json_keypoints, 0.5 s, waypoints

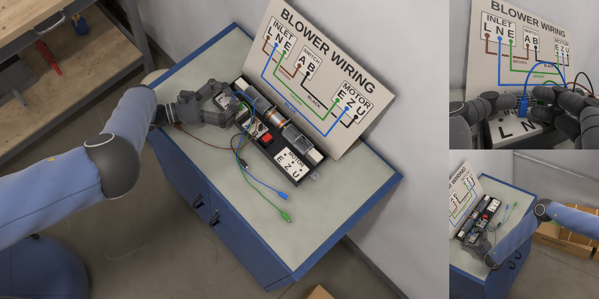R 1013 -381 63, 80 -60 4, -60 -79 9, 20, tips 0 -22 159, 15 20 160, -15 20 160. Base. Camera 536 -736 1184, 28 23 -93, 64 -77 0
{"arm": {"points": [917.4, -309.0, 58.5, 1025.3, -365.2, 61.5, 1001.1, -397.1, 65.2], "thumb": [0.0, -22.2, 158.7], "index": [15.2, 20.4, 160.3], "middle": [-15.2, 20.5, 160.0]}, "base": [0.0, 0.0, 0.000]}

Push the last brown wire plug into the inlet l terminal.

{"arm": {"points": [855.2, -297.0, 155.8, 964.8, -330.8, 115.2, 943.7, -363.6, 105.4], "thumb": [0.0, -21.4, 158.8], "index": [15.2, 20.6, 160.2], "middle": [-15.2, 20.0, 159.9]}}
